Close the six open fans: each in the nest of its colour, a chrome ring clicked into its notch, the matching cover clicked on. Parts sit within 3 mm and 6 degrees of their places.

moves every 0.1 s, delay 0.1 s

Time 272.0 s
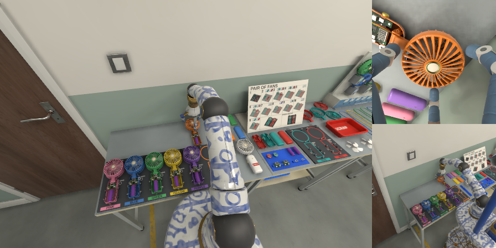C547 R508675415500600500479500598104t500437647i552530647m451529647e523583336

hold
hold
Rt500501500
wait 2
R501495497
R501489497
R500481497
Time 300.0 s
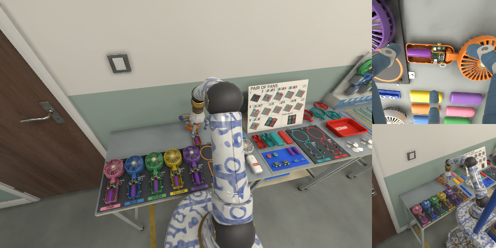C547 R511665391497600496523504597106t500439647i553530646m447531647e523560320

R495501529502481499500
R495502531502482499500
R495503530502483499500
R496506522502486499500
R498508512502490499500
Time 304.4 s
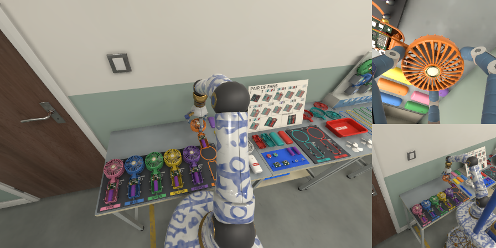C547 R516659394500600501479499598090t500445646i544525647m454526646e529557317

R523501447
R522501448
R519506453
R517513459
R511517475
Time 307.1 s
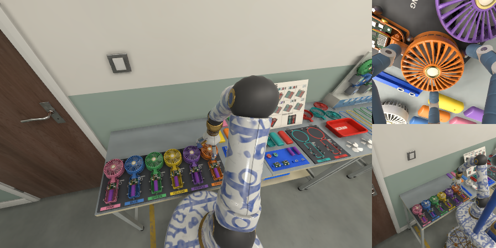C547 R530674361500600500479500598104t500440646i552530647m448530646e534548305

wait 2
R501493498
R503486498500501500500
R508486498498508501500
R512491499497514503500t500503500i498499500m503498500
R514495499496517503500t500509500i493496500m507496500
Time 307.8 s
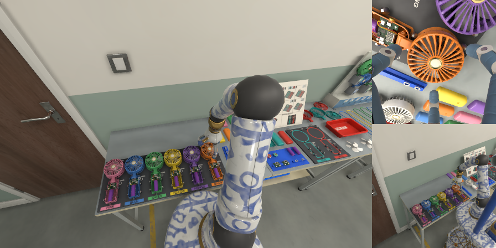C547 R532669361499600498486502599104t500440646i552530647m448530646e535546302

R514496498496518503500t500512500i490494500m511494500
R514498499496518503500i490494500m511494500
R514499499496517503500t500506500i490494500m511494500
R513500499496517503500t500503500i490494500m510494500
R513500498497517502500t500506500i490494500m510494500
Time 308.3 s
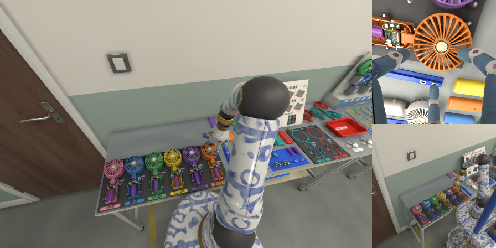C547 R539667361491599492519510598076t500452646i540523647m461523647e538547304

R512500498497517502500t500510500i489494500m510494500
R512501498496518503500t500512500i489494500m510494500
R512501498496518503500t500512500i489494500m510494500
R512501499496517503500t500512500i489494500m510494500
R512500498496517503500t500512500i489494500m510494500
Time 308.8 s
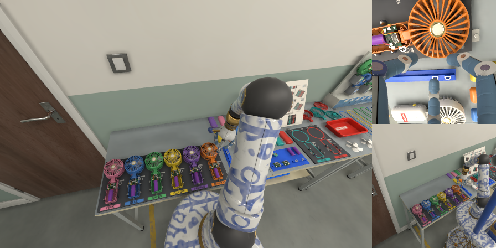C547 R545667361483598489549518585044t500466647i525514647m475514647e541549306

R512501498497517503500t500512500i494496500m509495500
R512501498497517502500t500512500i495497500m505497500
R512500498496518502500t500505500i497498500m503498500
R512501498496518503500t500502500i499499500
R512502498497517503500t500504498i493496497m507496497
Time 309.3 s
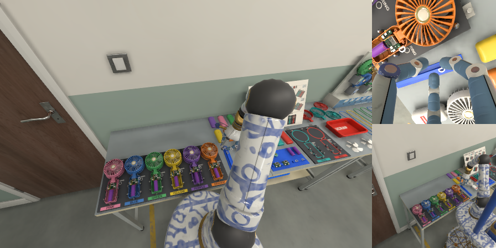C547 R551667361474596488573527563020t500482647i516509647m485509647e545551308

R512501498497517503500t500502500i499499500m501500500
R512501498496517503500t500505498i493496497m507496497
R513503498496517503500t500500501i502501501m498501501
R514504498497517502500
R514506498497518502500
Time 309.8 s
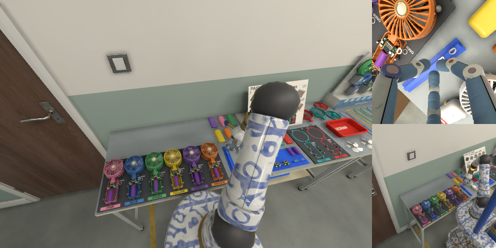C547 R558668361466594491587535534011t500485646i512506645m489506645e550553309

R512508498496516503500
R509512498497511502500
R504513498499506501500
R501509498
hold
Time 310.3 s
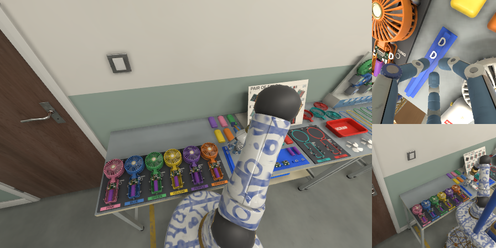C547 R562673361461592494591539513016t500484647i514508646m487508646e554557312

hold
hold
R495502499
R489505500
R486507500
R487509500
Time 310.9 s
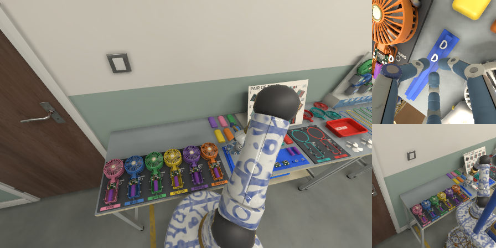C547 R560674361461592494591539513016t500484647i514508646m487508646e553557313

R492508499
R498507498500501500500
R500504498
R501502499
hold
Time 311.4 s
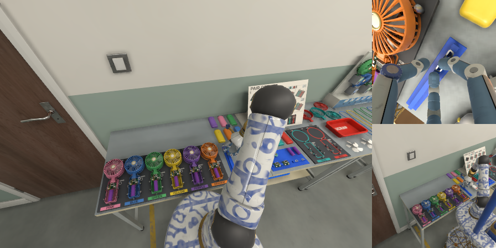C547 R556678361461592494591539512016t500484647i514508646m487508646e552558314

hold
R500500499501499500500t500503500i498499500m502499500
Rt500505500i496498500m504498500
hold
Rt500502499i497498499m503498499
Rt500502499i497498499m503498499
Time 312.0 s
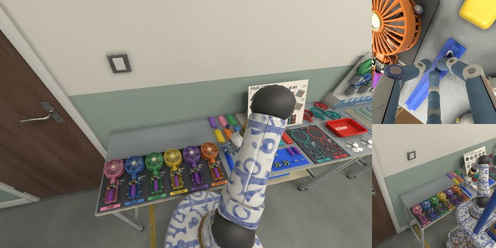C547 R556678361461592495591539513010t500488647i512507647m489506647e553558314

hold
hold
hold
R500496498
R499489498
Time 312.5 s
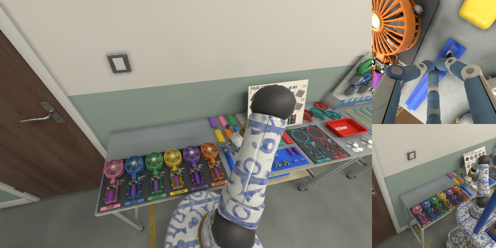C547 R556677361461592495591539513007t500490646i512505647m489505647e553558314

R494480496
R486475493
R470481488500499500500
R457491483
R451498481500499501500
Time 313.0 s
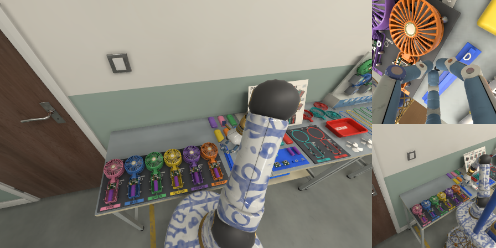C547 R547668358462592495591538514007t500490646i512505647m489505647e547551307

R450500480500499501500
R450500480499498501500
R450500480
R450501481500499500500
R450501481501499500500
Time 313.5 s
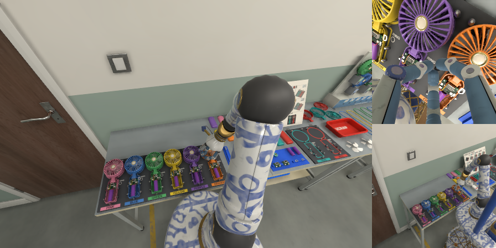C547 R522667348462592493591539516007t500490646i512505647m489505647e536544299

R450500480500498501500
R450500480
R450500481500499501500
R450500480
R450500480500499501500
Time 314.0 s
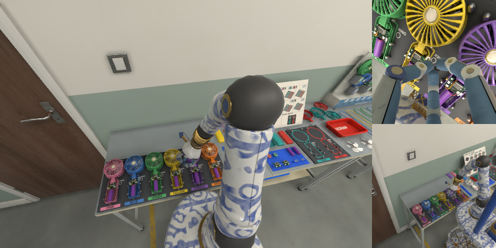C547 R492667337462592492591538518007t500490646i512505647m489505647e527541293

R450501481500498501500
R454503482
R460506484
R474510489
R489512495
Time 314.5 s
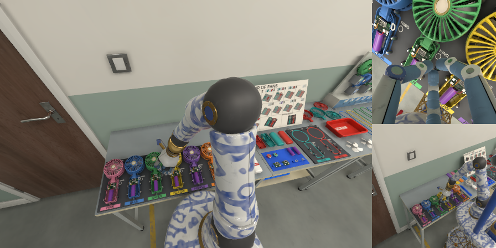C547 R468669327463592491590538520007t500490646i512505647m489505647e519542292

R497509498
hold
hold
hold
R500504498
R499507497500499500500
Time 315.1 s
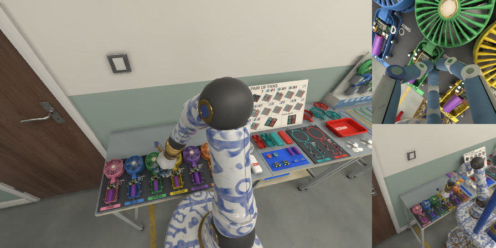C547 R466672327462592491590539520007t500490646i512505647m489505647e517543295

R498507497
R497505498
R498503498
R499503498
hold
